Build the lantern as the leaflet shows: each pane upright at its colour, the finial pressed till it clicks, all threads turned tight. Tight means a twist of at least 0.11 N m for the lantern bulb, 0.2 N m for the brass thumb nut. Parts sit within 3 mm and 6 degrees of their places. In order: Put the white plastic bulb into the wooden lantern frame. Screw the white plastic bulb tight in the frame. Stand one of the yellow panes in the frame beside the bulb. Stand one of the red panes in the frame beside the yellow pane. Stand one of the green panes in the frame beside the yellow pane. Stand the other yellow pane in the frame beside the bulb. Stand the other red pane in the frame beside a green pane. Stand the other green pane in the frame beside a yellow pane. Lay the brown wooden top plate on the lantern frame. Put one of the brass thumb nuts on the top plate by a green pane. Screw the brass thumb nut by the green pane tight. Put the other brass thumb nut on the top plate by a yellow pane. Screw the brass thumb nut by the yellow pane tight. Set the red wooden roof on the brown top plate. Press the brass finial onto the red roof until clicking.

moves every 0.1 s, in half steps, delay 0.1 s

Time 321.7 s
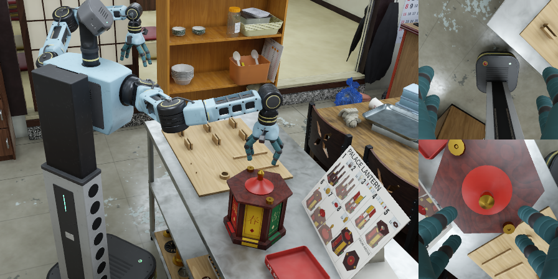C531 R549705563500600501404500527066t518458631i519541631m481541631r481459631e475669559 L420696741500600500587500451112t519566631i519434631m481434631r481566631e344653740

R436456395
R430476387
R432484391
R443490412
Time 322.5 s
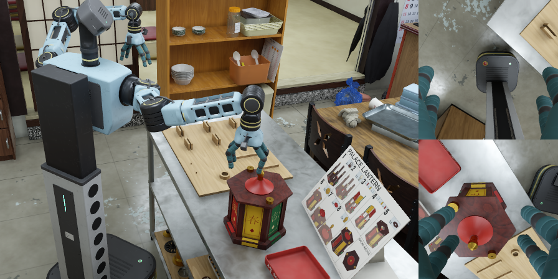C531 R533697536500600501404500527070t518457631i519543631m481542631r481457631e463666555 L420695741500600500587500451112t519566631i519434631m481434631r481566631e344653740

hold
hold
hold
hold
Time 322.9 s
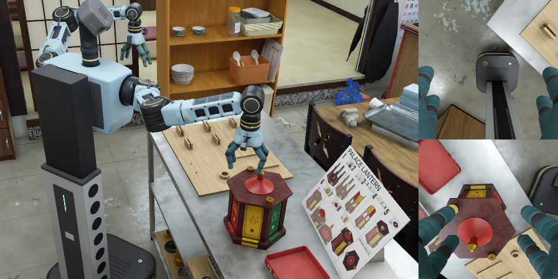C531 R533697536500600501404500527070t518457631i519543631m481542631r481457631e463666555 L420695741500600500587500451112t519566631i519434631m481434631r481566631e345653740

hold
hold
hold
hold
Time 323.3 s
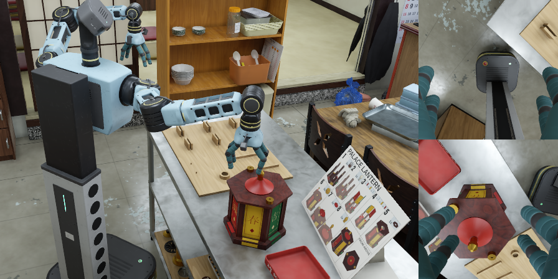C531 R533697536500600501404500527070t518457631i519543631m481542631r481457631e463666555 L420695741500600500587500451112t519566631i519434631m481434631r481566631e345653740

done
